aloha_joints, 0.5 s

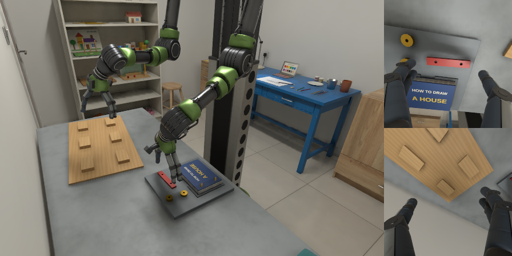R joints -13 8 90 -39 -78 -100, 579 -174 224, 19 5 -98, -47 88 -5, 122, tips 0 -70 146, 12 69 147, -12 69 147. L joints 1 12 60 39 -83 70, 502 159 72, 0 1 -100, -18 -98 -1, 120, tips 0 69 146, 12 -68 147, -12 -68 147. Torso joints 834. Base. Camera 957 701 611, -65 -60 -46, -69 73 2
[0.014, 0.215, 1.043, 0.680, -1.447, 1.220, 0.95, 0.000, 0.069, 0.146, 0.012, -0.068, 0.147, -0.012, -0.068, 0.147, -0.230, 0.136, 1.576, -0.685, -1.357, -1.743, 0.97, 0.000, -0.070, 0.146, 0.012, 0.069, 0.147, -0.012, 0.069, 0.147, 0.834, 0.000, 0.000, 0.000]

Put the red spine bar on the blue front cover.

[0.014, 0.244, 0.946, 0.690, -1.394, 1.174, 0.95, 0.000, 0.069, 0.146, 0.012, -0.068, 0.147, -0.012, -0.068, 0.147, -0.230, 0.135, 1.577, -0.684, -1.357, -1.743, 0.97, 0.000, -0.069, 0.146, 0.012, 0.068, 0.147, -0.012, 0.069, 0.147, 0.834, 0.000, 0.000, 0.000]
